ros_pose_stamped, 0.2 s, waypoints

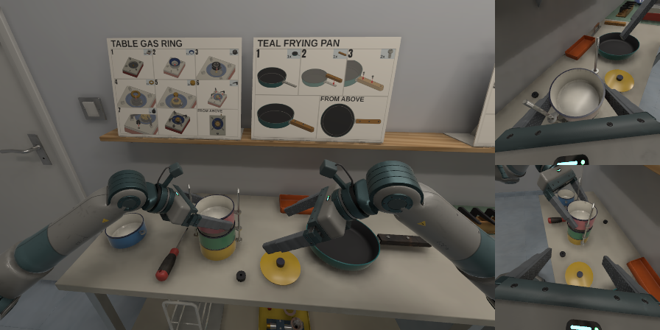R 530 -40 183, 29 65 -70, 91 -40 0, 128. L 614 145 141, 51 -57 -64, -74 -67 0, 115. Base. Head 5 28. Camera 146 9 562, 88 8 -47, 9 -100 0
right_pose: {position: {x: 0.5299, y: -0.0404, z: 0.1829}, orientation: {x: -0.773, y: -0.503, z: -0.323, w: 0.211}}
right_gripper: {position: 0.1280}
left_pose: {position: {x: 0.6136, y: 0.1445, z: 0.1410}, orientation: {x: 0.828, y: -0.369, z: 0.386, w: 0.172}}
left_gripper: {position: 0.1154}
base: {forward: 0.0000, left: 0.0000, turn_left: 0.000}
head: {pan: 0.088, tilt: 0.490}

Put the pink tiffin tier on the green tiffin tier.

right_pose: {position: {x: 0.5298, y: -0.0406, z: 0.1827}, orientation: {x: -0.774, y: -0.503, z: -0.323, w: 0.210}}
left_pose: {position: {x: 0.6136, y: 0.1448, z: 0.1249}, orientation: {x: 0.828, y: -0.369, z: 0.386, w: 0.171}}
left_gripper: {position: 0.1054}
base: {forward: 0.0001, left: -0.0001, turn_left: 0.000}
